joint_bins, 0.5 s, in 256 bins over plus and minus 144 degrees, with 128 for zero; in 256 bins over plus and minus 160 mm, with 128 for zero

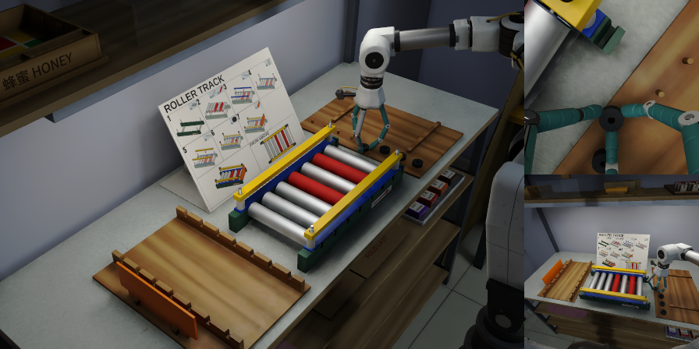R joints 106 60 -109 91 -85 80 -67, 559 -322 843, 0 0 -100, 12 -99 0, 24, tips 0 -18 199, 16 10 199, -16 9 199. Torso joints 281. Base. Camera -110 938 1815, 51 -61 -61, -77 -64 -1

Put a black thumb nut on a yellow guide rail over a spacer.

132 128 130 128 130 134 125 13 128 128 128 128 128 128 128 128 128 128 128 128 128
